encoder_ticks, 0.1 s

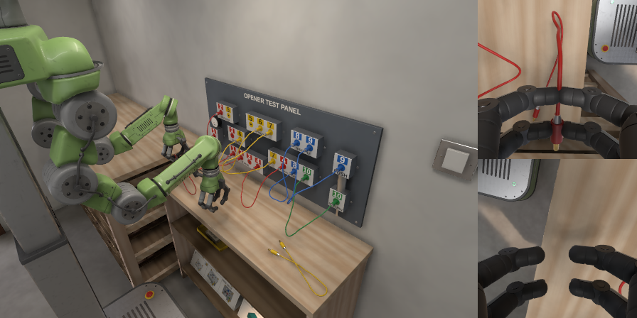R joints -1 -29 53 83 128 137 114, 405 -191 99, 0 0 -100, 96 27 0, 21, tips 18 -18 131, 18 18 131, -18 19 131, -18 -18 131. L joints -11 -18 54 80 112 157 123, 441 127 155, 0 1 -100, -100 0 0, 0, tips 19 6 130, 18 -4 130, -18 -11 129, -18 11 129. Torso joints 773. Base. Camera -50 -914 805, 54 67 -51, 76 -65 -6
2035,1723,2654,2991,3504,3611,3340,21,18,-18,131,18,18,131,-18,19,131,-18,-18,131,1919,1846,2659,2962,3317,3837,3450,0,19,6,130,18,-4,130,-18,-11,129,-18,11,129,773,0,0,2048

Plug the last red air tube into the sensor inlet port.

2035,1722,2653,2992,3505,3610,3339,21,18,-19,131,18,19,131,-18,18,131,-18,-19,131,1845,1862,2744,2895,3278,3879,3371,0,19,-3,123,18,11,119,-18,3,121,-18,-3,121,773,0,0,2048
